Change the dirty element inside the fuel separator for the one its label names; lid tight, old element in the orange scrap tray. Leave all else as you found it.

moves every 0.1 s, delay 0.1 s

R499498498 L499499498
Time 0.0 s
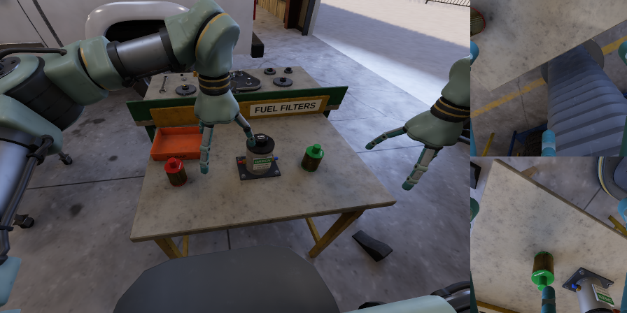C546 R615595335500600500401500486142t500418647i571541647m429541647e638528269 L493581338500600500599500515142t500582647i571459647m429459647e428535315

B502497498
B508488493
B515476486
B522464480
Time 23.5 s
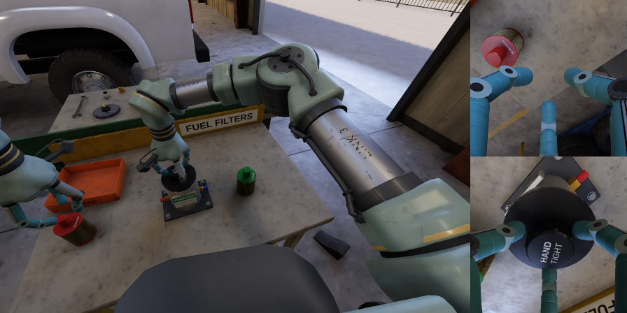C546 R459613342501600500443500582057t500464646i532519646m469519646e526535327 L406598303500600500599500515038t500527647i524486646m476486646e360549251

hold
R500498499
hold
hold
hold
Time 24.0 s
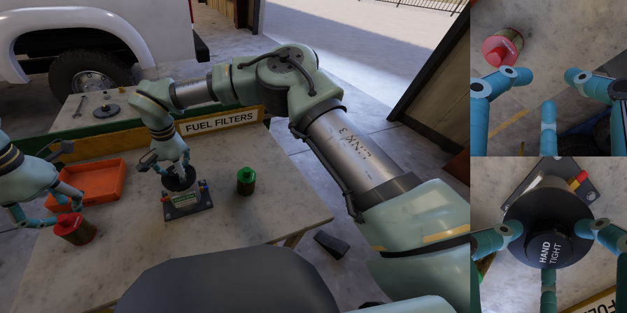C546 R458613342501600500443500582060t500462646i533519646m467519646e525535327 L405598303500600500599500515038t500527647i524486646m476486646e360549251

hold
R502499499500523501500
R502499499500546501500
R502499499500566501500
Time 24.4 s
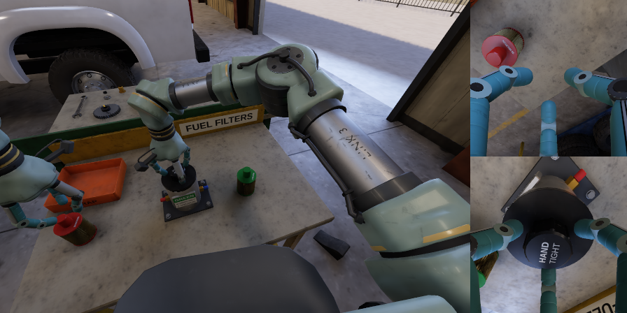C546 R458613342500600500453500588060t500462646i533519646m467519646e525536327 L406598303500600500599500515038t500527647i524486646m476486646e361549251

R501499498500570500500
R501499498500571500500
R501499498500571500500e499508501
R502498499500571500500
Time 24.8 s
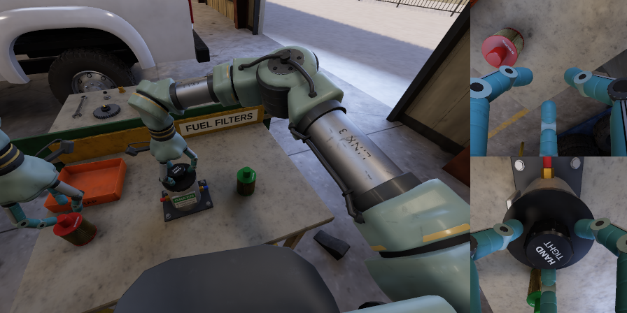C546 R458613342500600500532500595060t500462646i533519646m467519646e526536327 L405598303500600500599500515038t500527647i524486646m476486646e360549251

R502499499500572500500
R502499499500572500500
R501499499501571501500
R501498499501571501500
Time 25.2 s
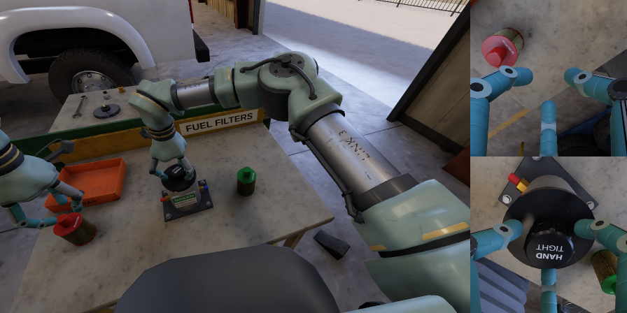C546 R458613342500600500592500539060t500462646i533519646m467519646e526538328 L405598303500600500599500515038t500527647i524486646m476486646e360549251

R502498499501571500500
R502498499500571500500
R501499499500571500500e499511501
R501499499500571501500
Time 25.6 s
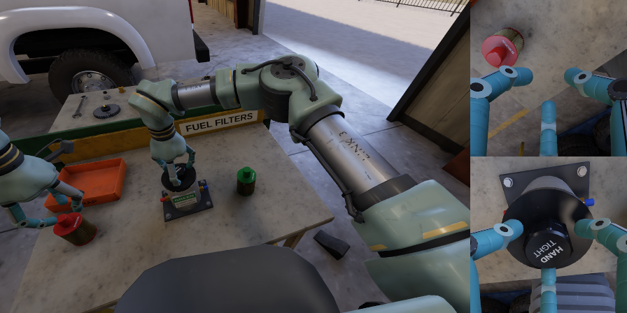C546 R459612342500600501591500459060t500462646i533519646m467519646e527539328 L406597303500600500599500515038t500527647i524486646m476486646e360549251

R501499499500572501500
R502499499500572501500
R501499498500571500500
R501498498500571500500
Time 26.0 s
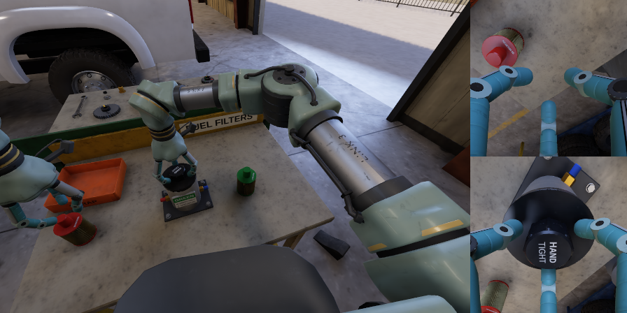C546 R458613342500600500530500404060t500462646i533519646m467519646e528543329 L406598303500600500599500515038t500527647i524486646m476486646e360549251

R501498499500571500500
R501499499500571500500
R502499499500567500500t500504500i497498500m503498500
R502499499500549500500t500511500i490494500m510494500
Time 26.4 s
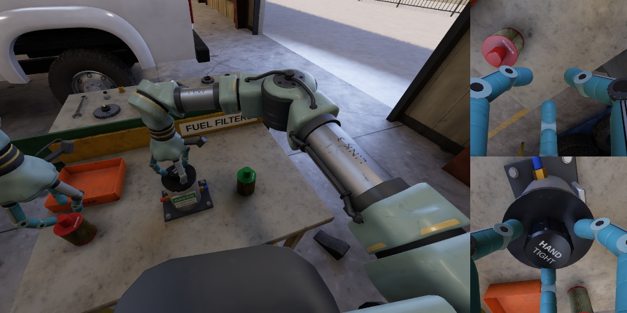C546 R458613342500600500449500414059t500462646i533519646m467519646e528545329 L405598303500600500599500515038t500527647i524486646m476486646e360549251

R501498498500523500500t500511500i490494500m510494500
R501499499500486500500t500510500i490494500m509495500
R501499499500456500500t500507497i489494495m511494495
R501499499500437500500t500521489i473485484m527485484
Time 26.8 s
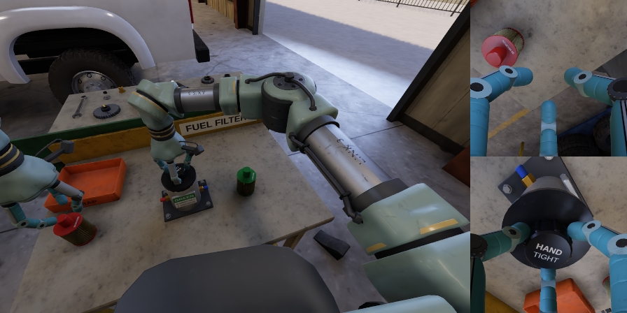C546 R458612342501600500433501426045t500470648i527515648m473515648e528546329 L405598303500600500599500515038t500527647i524486646m476486646e360549251

R501499499500430500500t500533481i461478471m540478470
R501498499500429500500m540478470
R500497498500428500500
R501497498500428500500i462482474m539476471
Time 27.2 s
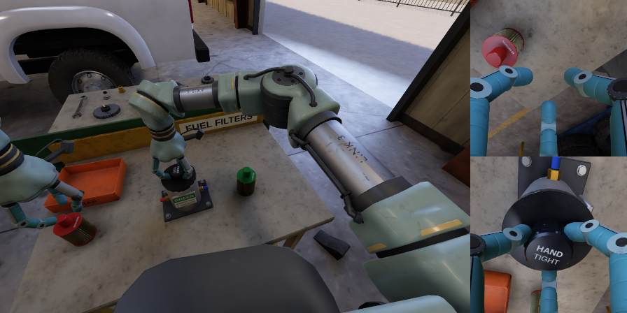C546 R459613342500600500506500400041t500472645i525512645m475515646e527543329 L405598303500600500599500515038t500527647i524486646m476486646e360549250

R501497498500428500500
R501497497500429500500e497498499
R501497497500429500500
R501497497500429500500
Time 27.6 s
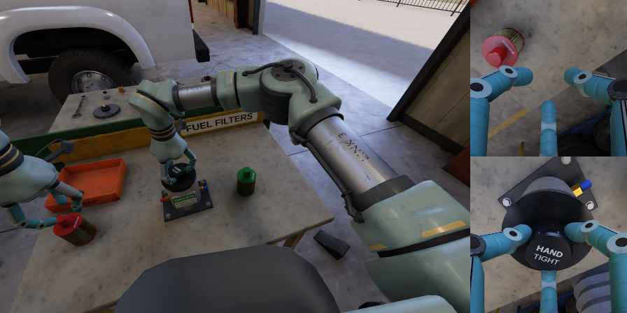C546 R459613342500600500579500438040t500472645i525512645m475515646e527541328 L405598303500600500599500515038t500527647i524486646m476486646e360549250

R501497497500428500500i461483474
R502497497500428500500
R502497497500429500500
R502497497500429500500
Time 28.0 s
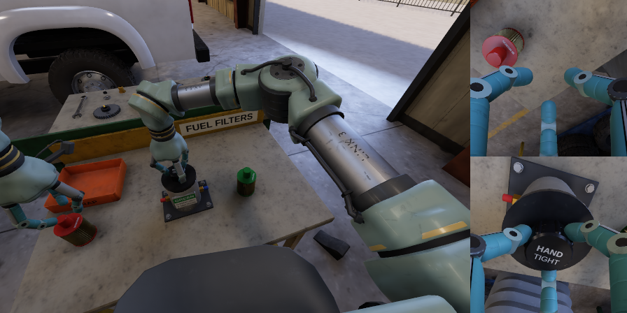C546 R458613342500600500599500517040t500472645i525512645m475515646e527540328 L406598303500600500599500515038t500527647i524486646m476486646e361549250

R502497498500429500500
R503497498500429500500i461484474m538475471
R503497498500429500500
R503497498500429500500
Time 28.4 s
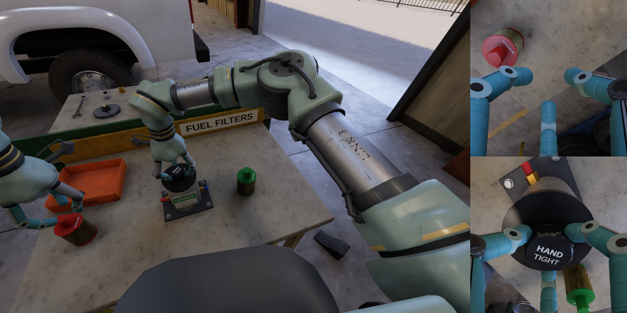C546 R458613342500600500554500584040t500472645i524513645m474515646e526538327 L406598303500600500599500515038t500527647i524486646m476486646e361549250

R503497499500429500500
R503497499500429500500
R503497499500432500500t500523489i470486483m532480481
R503497500500451500500t500508497i489495496m512493496
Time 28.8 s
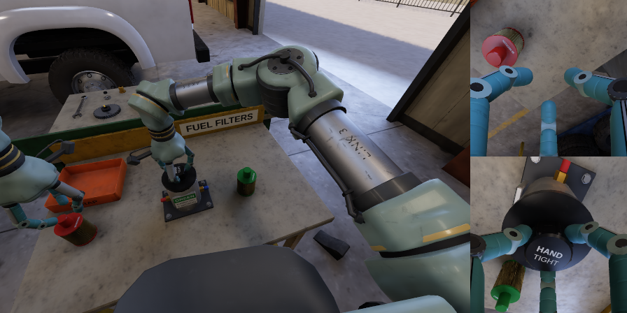C546 R458613342500600500474500596040t500473645i523513645m473514646e526536327 L406598303500600500599500515038t500527647i524486646m476486646e361549250

R503497500500473500500t500499500i501500500m500501500
Rt500498500i502501500m499501500
Rt500498500i502501500m498501500
Rt500497500i502502500m497502500
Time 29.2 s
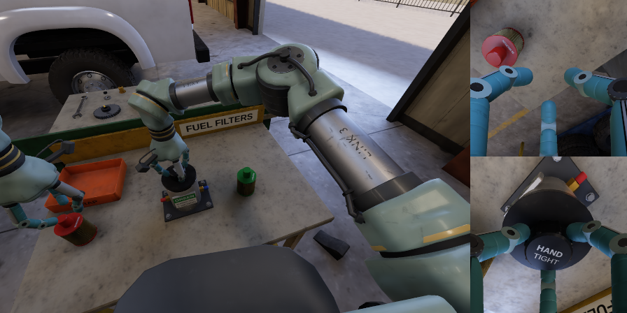C546 R458613342500600500443500582046t500469645i527515646m471516646e526535327 L406598303500600500599500515038t500527647i524486646m476486646e361549251

Rt500494500i505504500m496503500
Rt500493501i506505501
Rt500496501
R501499498500507500500i502501501
